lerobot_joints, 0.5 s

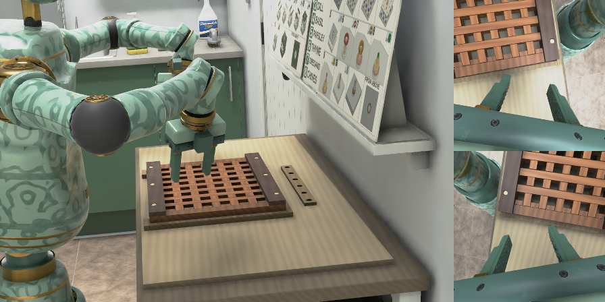R joints 94 65 -84 123 135 -96 -27, 384 -218 141, -13 33 -94, 93 37 1, 60. L joints 104 66 -95 121 137 -93 -32, 386 229 142, -14 -32 -94, -92 39 0, 60. Torso joints 304. Base. Camera 300 -1679 606, 10 95 -28, 99 -12 -5
{"right_j1.pos": 94.4, "right_j2.pos": 65.2, "right_j3.pos": -84.5, "right_j4.pos": 122.7, "right_j5.pos": 135.3, "right_j6.pos": -96.3, "right_j7.pos": -26.6, "right_grip.pos": 55, "left_j1.pos": 104.0, "left_j2.pos": 66.1, "left_j3.pos": -95.5, "left_j4.pos": 121.3, "left_j5.pos": 137.2, "left_j6.pos": -93.2, "left_j7.pos": -32.1, "left_grip.pos": 55, "t1.pos": 303.9, "forward.pos": 0.0, "left.pos": 0.0, "turn_left.pos": 0.0}

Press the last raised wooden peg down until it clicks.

{"done": true}
